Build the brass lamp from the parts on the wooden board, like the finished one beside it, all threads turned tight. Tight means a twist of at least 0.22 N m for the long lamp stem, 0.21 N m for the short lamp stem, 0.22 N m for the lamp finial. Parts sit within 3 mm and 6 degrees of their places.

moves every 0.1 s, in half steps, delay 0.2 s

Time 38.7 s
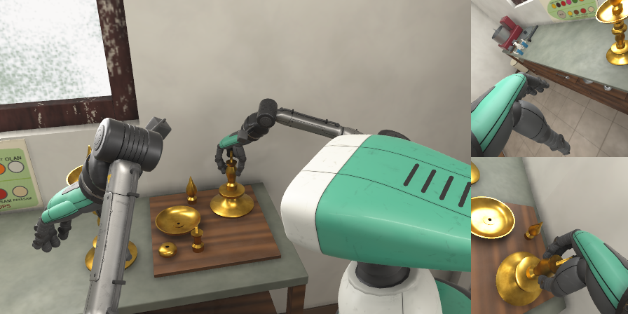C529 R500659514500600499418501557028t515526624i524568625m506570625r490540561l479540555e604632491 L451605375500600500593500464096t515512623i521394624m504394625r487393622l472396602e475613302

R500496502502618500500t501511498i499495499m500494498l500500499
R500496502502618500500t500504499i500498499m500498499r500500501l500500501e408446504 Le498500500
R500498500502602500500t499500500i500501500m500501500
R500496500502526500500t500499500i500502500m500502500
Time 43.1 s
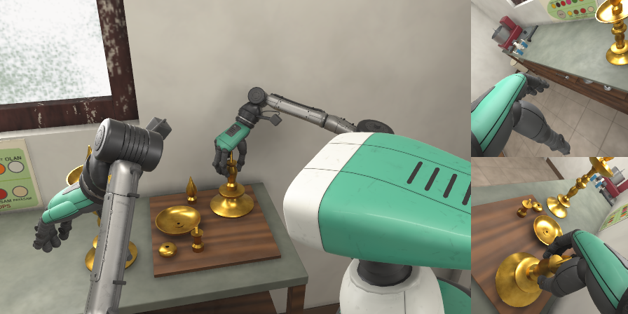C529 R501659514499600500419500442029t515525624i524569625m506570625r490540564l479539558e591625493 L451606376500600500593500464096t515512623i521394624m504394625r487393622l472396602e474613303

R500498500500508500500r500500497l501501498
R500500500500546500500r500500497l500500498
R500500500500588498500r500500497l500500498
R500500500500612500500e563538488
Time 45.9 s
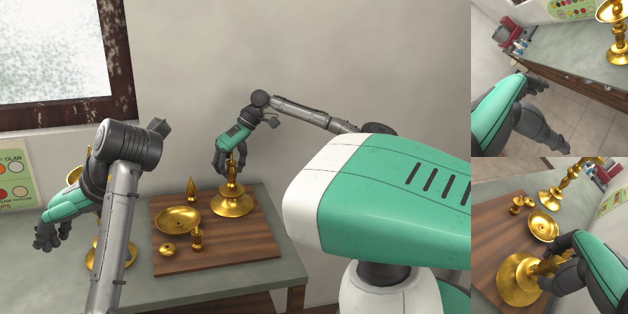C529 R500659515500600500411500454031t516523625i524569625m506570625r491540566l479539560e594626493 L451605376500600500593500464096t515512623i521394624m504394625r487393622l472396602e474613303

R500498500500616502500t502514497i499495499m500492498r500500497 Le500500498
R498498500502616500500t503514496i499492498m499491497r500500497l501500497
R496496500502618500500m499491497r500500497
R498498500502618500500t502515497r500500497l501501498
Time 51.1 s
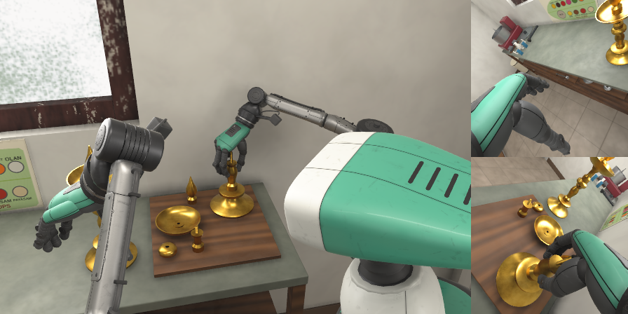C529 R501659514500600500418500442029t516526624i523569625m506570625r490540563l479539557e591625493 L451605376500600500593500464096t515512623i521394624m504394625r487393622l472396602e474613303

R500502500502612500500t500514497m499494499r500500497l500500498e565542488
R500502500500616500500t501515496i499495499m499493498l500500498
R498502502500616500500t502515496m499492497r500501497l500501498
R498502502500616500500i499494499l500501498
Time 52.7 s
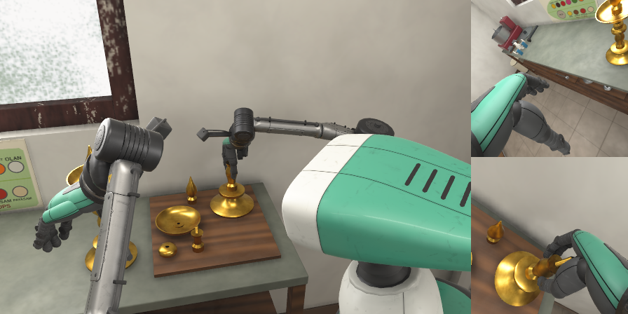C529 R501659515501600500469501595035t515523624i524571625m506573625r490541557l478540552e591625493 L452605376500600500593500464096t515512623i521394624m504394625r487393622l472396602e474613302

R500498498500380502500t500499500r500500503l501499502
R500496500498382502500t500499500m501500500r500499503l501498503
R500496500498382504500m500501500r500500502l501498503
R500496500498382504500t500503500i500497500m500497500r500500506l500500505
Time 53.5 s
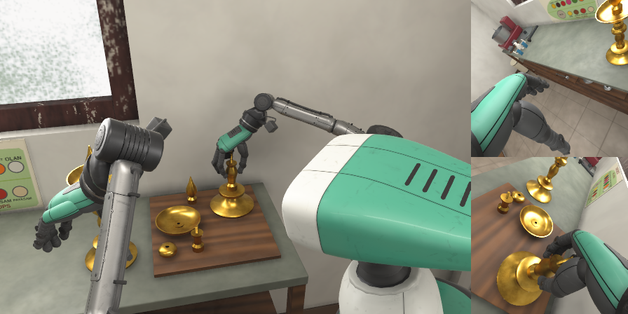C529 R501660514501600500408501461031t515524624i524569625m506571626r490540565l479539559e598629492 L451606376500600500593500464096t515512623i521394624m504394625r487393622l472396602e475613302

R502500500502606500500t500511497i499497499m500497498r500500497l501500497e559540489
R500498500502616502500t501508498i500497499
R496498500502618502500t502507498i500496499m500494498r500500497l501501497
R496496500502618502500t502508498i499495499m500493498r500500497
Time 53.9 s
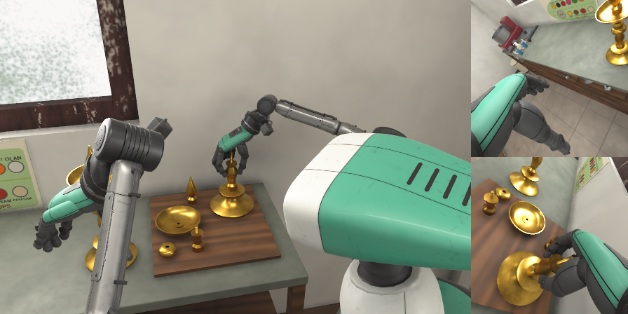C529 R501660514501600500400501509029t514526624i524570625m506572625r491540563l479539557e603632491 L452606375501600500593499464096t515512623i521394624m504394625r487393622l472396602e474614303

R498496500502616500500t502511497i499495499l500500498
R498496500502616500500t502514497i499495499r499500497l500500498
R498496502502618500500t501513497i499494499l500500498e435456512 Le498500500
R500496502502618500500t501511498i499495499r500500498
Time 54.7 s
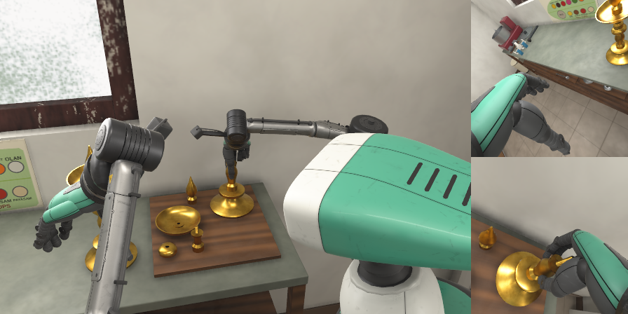C529 R500659515499600500514500599030t515524624i524569625m506570625r490540560l478540554e583620493 L451606375501600500593499464096t515512623i521394624m504394625r487393622l472396602e474614303

R506500499498394500500t501499500
R506500497500382502500
R502502498500382502500m500499500
R498502498500382500500t500499500m500499500r500500502l500500501
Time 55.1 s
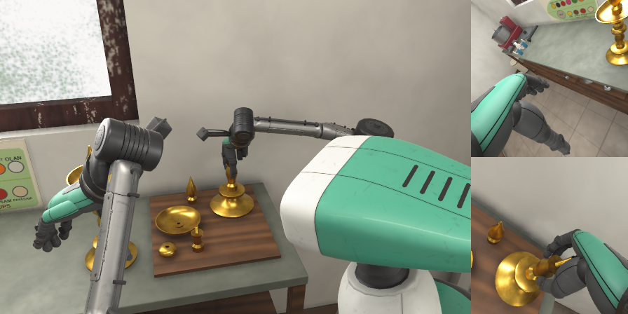C529 R501659515500600500459500591035t515523624i524572625m506573625r490540561l478540554e595628492 L452605376500600500593500464096t515512623i521394624m504394625r487393622l472396602e474614303

R500500500498382500500i500501500m500501500l501499502
R502498500498382502500t500498500m500501500r500500502l501499503
R502498500498382504500r500500502
R500498500498382504500t500502500i500497500m500498500r500500503l500500503
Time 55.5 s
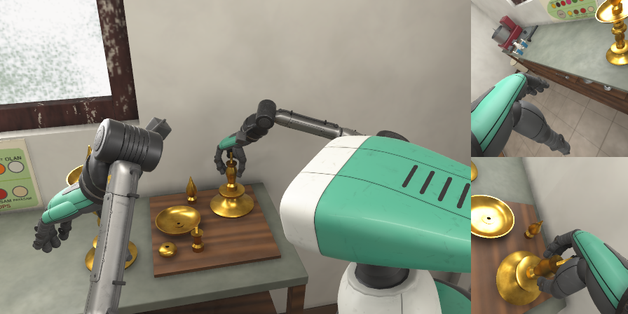C529 R501659514502600500405502531036t515522624i524573625m506573625r490540563l479539557e603633491 L451606375501600500593499464096t515512623i521394624m504394625r487393622l472396602e474614303

R500500502498382502500t500504500i500495500m500496500e447464511
R500498502498398502500t500504500i500495500m500496500
R500496500498476502500t500503500i499500500m500501500
R500502498500560500500t500504499i499498499m500499499
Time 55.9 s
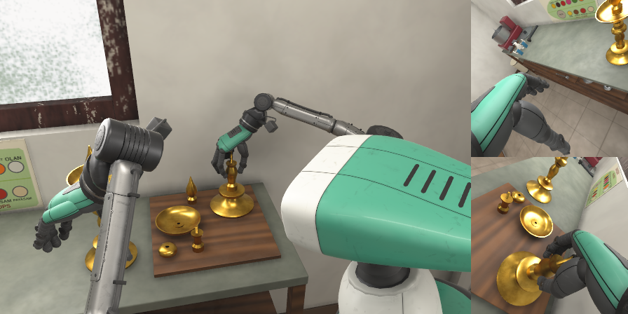C529 R501659515501600500408501461032t516523624i524570625m506571625r490540565l479539559e598629492 L451605376500600500593500464096t515512623i521394624m504394625r487393622l472396602e474613303

R500500500502606500500t500510498i499496499m500496499r500500498l500500498
R500498500502616502500t502514497i499492498m500493498r500500497l501500497e549532490
R498498500502616502500
R498498500500618500500t502513497i499491498m500492498r500500497l501501497
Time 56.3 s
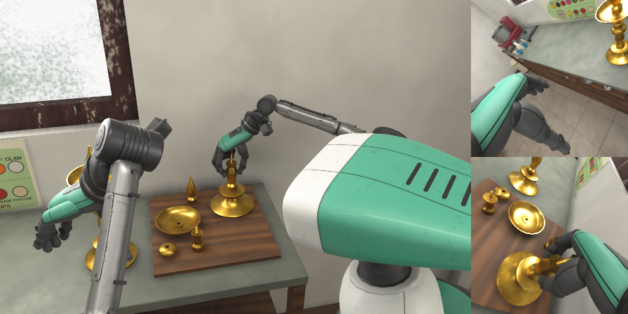C529 R501659514501600500400501499029t515525624i524569625m506570625r490540564l479539558e601630491 L452605375500600500593500464096t515512623i521394624m504394625r487393622l472396602e474613303

R498498500500618500500r500500497
R498498500502618500500r500500497l500500498e453470510
R498496502502616500500r500500497l500500498e435454512 Le500498496
R500496502502616500500t502511498i499494499m499495499e420442509 Le500498498
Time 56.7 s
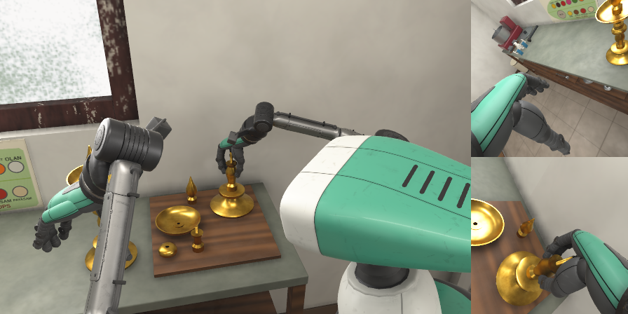C529 R500660514500600500431500573028t515525624i524568625m507569625r491540561l479540555e602632491 L451605376501600500593500464096t515512623i521394624m504394625r487393622l472396602e474613303

R500496502502618500500t501504499i500498499m500498499r500500501l500501500
R500496502502604498500t500499500i500501500m500501500l500500501
R500498500500526498500i500502500m500502500
R502498500500442498500t500499500i500502500m500502500
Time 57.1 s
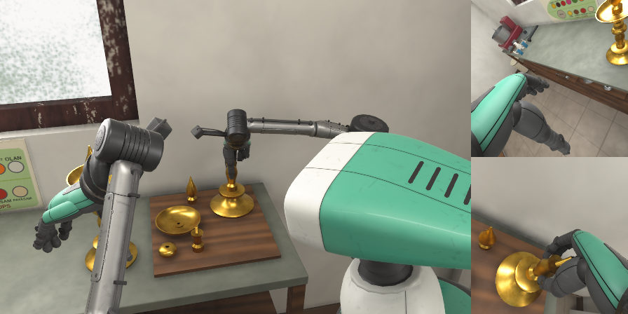C529 R500660515499600500514500599031t515524624i524569625m506570625r491540560l479540554e583620493 L451606375501600500593499464096t515512623i521394624m504394625r487393622l472396602e474613303

R506500499498394500500t500498500i500503500m500502500
R504500500498384500500
R502502498500382500500e577550489
R500502498500382500500t500499500r500500502l500500502 Le500500498
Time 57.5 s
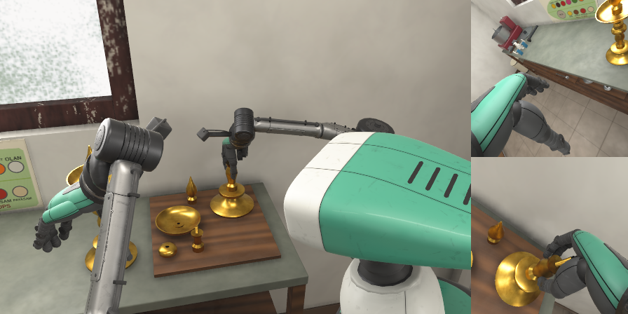C529 R501659515500600500468500595035t515522624i524571625m506572625r491540560l479540554e591624493 L452605376500600500593500464096t515512623i521394624m504394625r487393622l472396602e474613303

R500500498498382502500l500500503
R500494500498382504500i500501500r500500502l500500503
R502496502498382502500r500500502
R502498502498382502500t500503500i499498500m500497500r499501504l500499503
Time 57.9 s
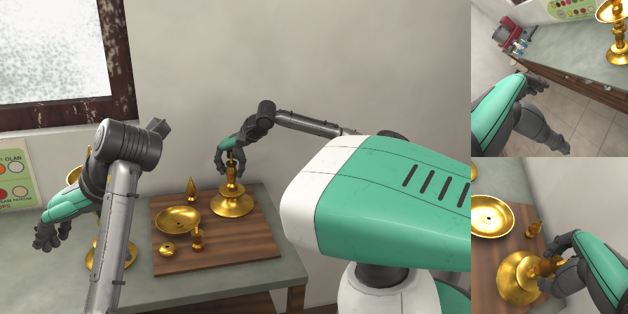C529 R501659514501600500405501531037t515521624i524572625m506573625r491540562l478540557e604632491 L451605376501600500593500464096t515512623i521394624m504394625r487393622l472396602e474613303

R500500500498382502500t500505500i499496500m500495500e447468511
R500498500498392502500i500496500m500495500e433458510 Le500496496
R500496500498430502500t501500500i500501500m500499500
R500498500500472502500t500506499i500499500m500498499r500500499l501500499
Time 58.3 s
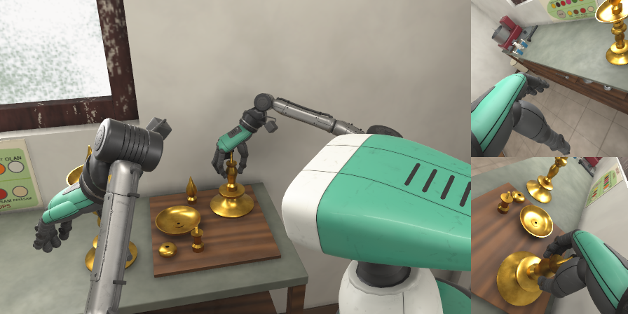C529 R501659514501600500412501453031t515524624i524570625m506570626r490541566l478539560e594627493 L451605376500600500593500464096t515512623i521394624m504394625r487393622l472396602e475612302

R500500500500494502500t500512497i499496499m500495498r500500497l501500497
Rt500516496i499493498m500493497
Rr500500497l501500497
R500498498500508498500t500510498i500496500r500500497l501501497
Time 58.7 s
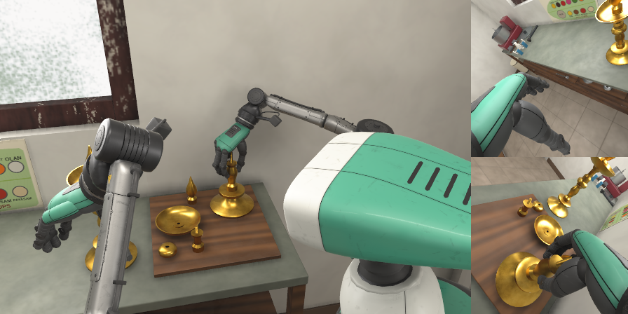C529 R501659515499600500419499442029t516525624i523569625m506570625r490540564l479539557e591625493 L451606376501600500593499464096t515512623i521394624m504394625r487393622l472396602e475613302

R500498498500546498500t499510498m500494499
R500498500500588498500r500500497l500500498
R500498500502612500500t501512497l500500498
R500500500502616502500t502513497i499496499m500493498r500501497l500500498
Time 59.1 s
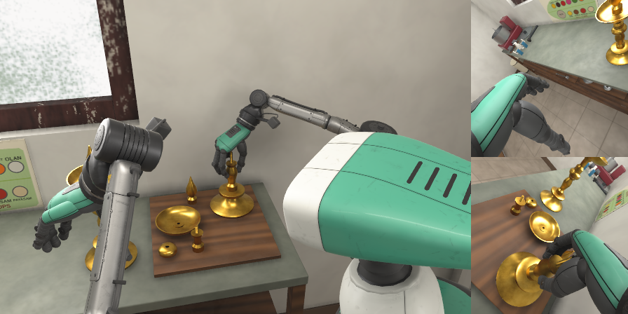C529 R501659514501600500405501469029t514525624i524568625m506570625r490540560l479540554e597628492 L451606376501600500593499464096t515512623i521394624m504394625r487393622l472396602e475613302

R498500500502616502500t502514496i499495498m500492497l500501498
R498498500500616500500r500501498
R498498502500618500500t502514497r500501498l500501499
R498498502500618500500l500501499
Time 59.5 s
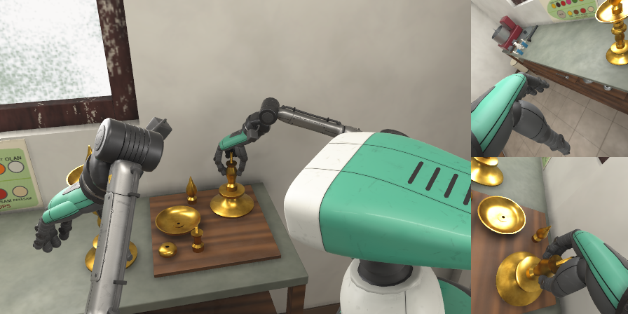C529 R501659514500600500408500539028t514526624i524568625m507570625r490541558l479540552e604631490 L451605375501600500593499464096t515512623i521394624m504394625r487393622l472396602e475613302

R500498502502618500500t502515496r500501499l500501499e433466514
R500496502502618498500t501511497i499496499m499494498
R500496502502618498500t500504500i500499500m500498500e402452507 Le500498498
R500496502502602498500t500499500i500501500m500501500r500499500l500499501
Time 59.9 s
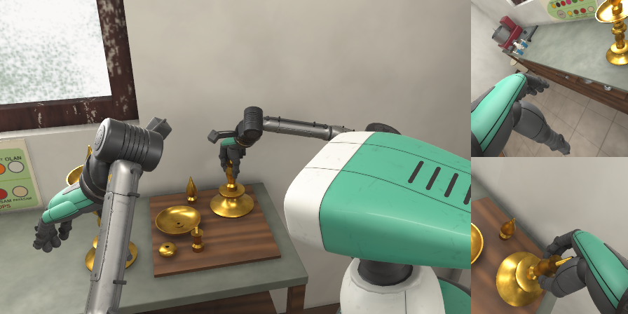C529 R500659514499600500476500597028t515525624i524568625m506569625r490542556l478541551e592625493 L451605376500600500593500464096t515512623i521394624m504394625r487393622l472396602e475612302

R500496500502526498500t500499500i500501500
R502500500500442498500t501499500i500502500m500502500
R506500501498396498500t501498500i500503500m500502500
R504500500498384500500i500501500m500502500
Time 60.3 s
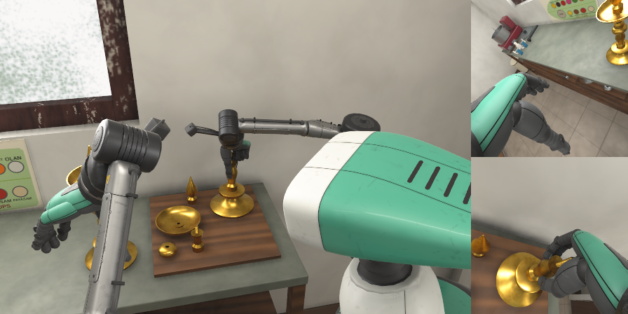C529 R500659515500600500498500600032t514523624i524569625m506571625r490541556l478541552e586623493 L451606375501600500593499464096t515512623i521394624m504394625r487393622l472396602e475612302

R502502498498382500500
R500502498498382500500t500499500i500501500r500499502l501500502
R500500500498382502500t500499500r500499506l501498503
R502498502498382502500l501499505
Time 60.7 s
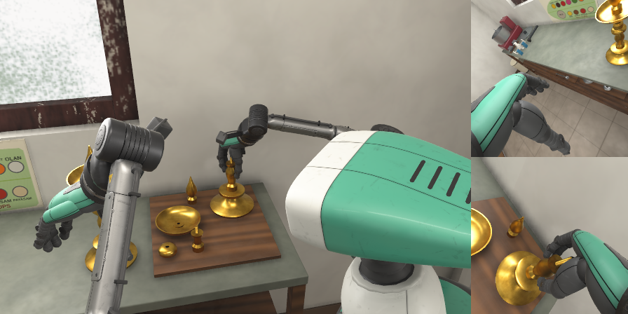C529 R500659514501600500433501574035t515522624i524571625m506573625r490541556l478540552e599628492 L451605376501600500593499464096t515512623i521394624m504394625r487393622l472396602e475612302

R502498502498384502500r500500503l500499503
R500498500498384502500t500503500i500499501m500497500r500500505l500500505
R500498500498384502500t500505500i500497501m500495500
R500498500498390504500t500505500i500496500m500495500e431470512 Le498500500
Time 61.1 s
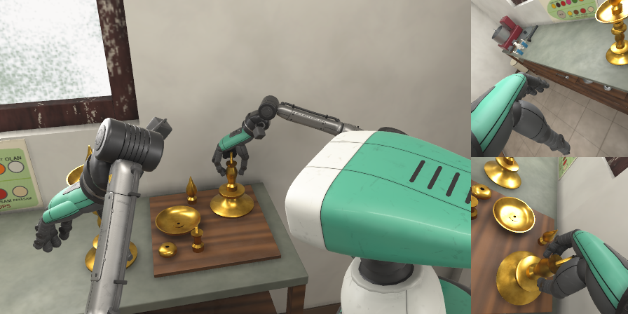C529 R501659514501600500400501491036t515522624i524572625m506572625r490540563l478539557e601629491 L451605376500600500593500464096t515512623i521394624m504394625r487393622l472396602e475612302

R500498500498428504500t500503499i499498499m500498499
R500496500t501509498i499497499m500497498r500500498l501500498
R502500500500496500500t501514497i499495499m500495498r500500497
Rt500510498i500496499m500496499l501500497
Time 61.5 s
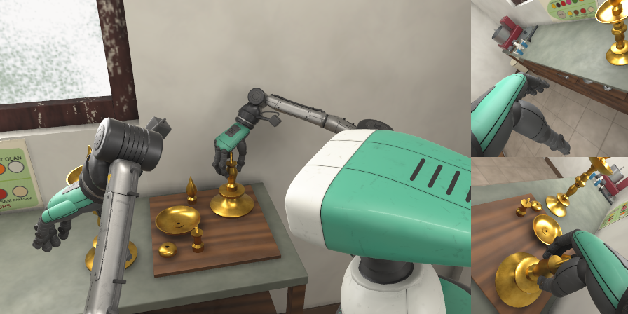C529 R501659515499600500418499442030t515524624i524569625m506569625r490540566l479539560e592625493 L451606376501600500593499464096t515512623i521394624m504394625r487393622l472396602e475612302

R500498498500504500500t500512497i500495499m500494498r500500497l501500497
R500498498500528498500t500514497i499493499m500492498r500500497
R500498496500552498500t500515496r500500497l500500498
R500500496502566500500r500500497l500500498
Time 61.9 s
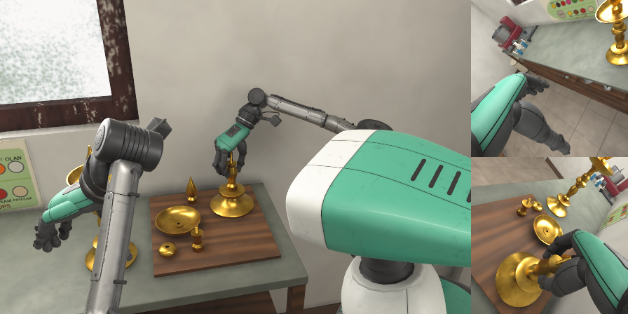C529 R501659515500600500417500444028t515525624i524568625m506569625r491540562l480539556e591625493 L451606376501600500593499464096t515512623i521394624m504394625r487393622l472396602e475612302

R500500498502570502500t502516496l500500498e545526492
R500500498500570500500t504518495i499494498m499492497r499501497l500501498
R498500500500570500500t504520495i499492498m499490497l500501498
R498500500500570500500t505522493i499491497m500489496
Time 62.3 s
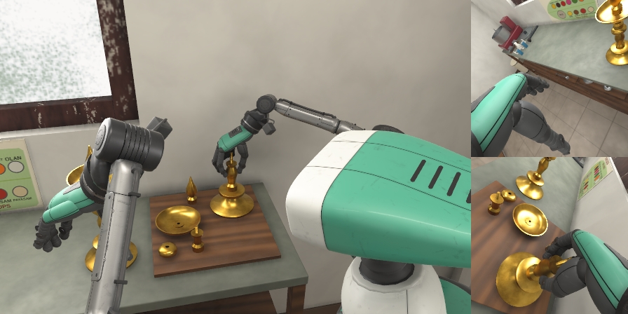C529 R501659514500600500400500494028t513526624i523567625m506569625r490540558l479539553e602630491 L451606375501600500593499464096t515512623i521394624m504394625r487393622l472396602e474613302

R500498500502570500500r500501499l500501499
R498500500500570500500
R498500500500570500500r500502499l500501499
R498498500500570500500
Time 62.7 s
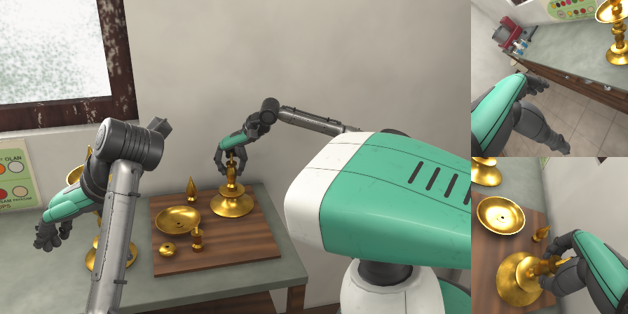C529 R500659514500600500409500542027t514526624i524567625m506569625r490541557l478541552e604631490 L451605376500600500593500464096t515512623i521394624m504394625r487393622l472396602e475613302

R498498500502570498500
R498498500502570498500
R498498500502570500500e457480510
R498498500500570500500
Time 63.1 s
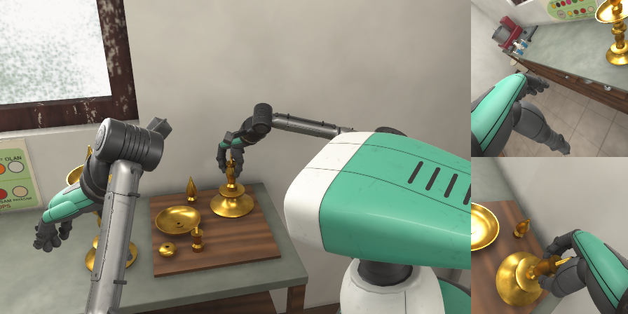C529 R500659514500600500435500576027t515526624i524567625m506569625r490543556l478541551e602630491 L451605376500600500593500464096t515512623i521394624m504394625r487393622l472396602e475613302

R498498502500570498500
R500498502500570498500e440468505 Le498502500
R500496502500570498500t505516496i499494499m499492498
R500500500500500500500t503505499i499498500m500497499
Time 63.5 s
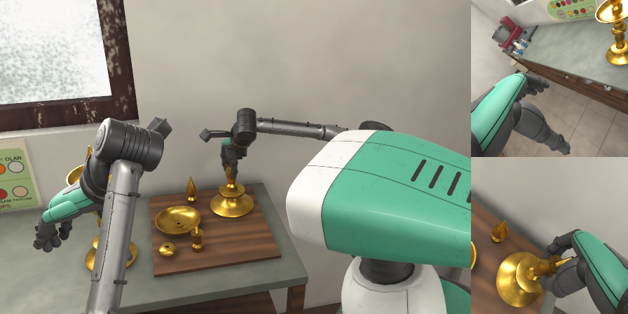C529 R500660514499600500484500599027t511526624i524567625m507569625r490543556l478541551e589625493 L451606375501600500593499464096t515512623i521394624m504394625r487393622l472396602e475613302

Rt502499500i500501500m500500499
Rt503499500i500502500m500501500 L504498500
Rt500499500i500502500m500502500
Rt500498500i500502500m500502500
